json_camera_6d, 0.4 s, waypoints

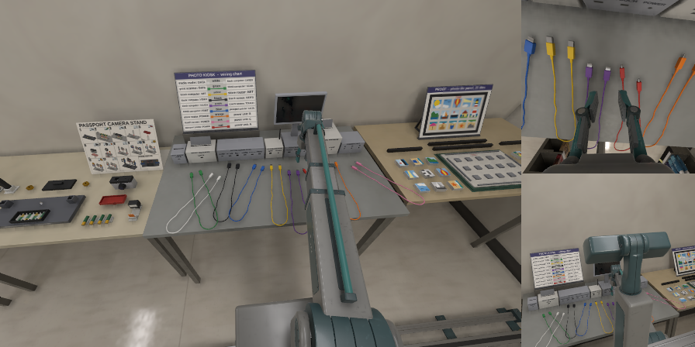R 208 -75 1012, -1 66 75, 97 -16 16, 34. Base. Camera 1659, 0 -68 -73
{"arm": {"position": [0.208, -0.075, 1.012], "rotation": [-0.224, -0.736, 0.639, 0.975, -0.161, 0.156], "gripper": 0.034}, "base": [0.000, 0.000, 0.000]}

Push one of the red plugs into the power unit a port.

{"arm": {"position": [0.241, -0.059, 1.054], "rotation": [-0.308, -0.716, 0.626, 0.951, -0.226, 0.209], "gripper": 0.026}, "base": [0.000, 0.000, 0.000]}
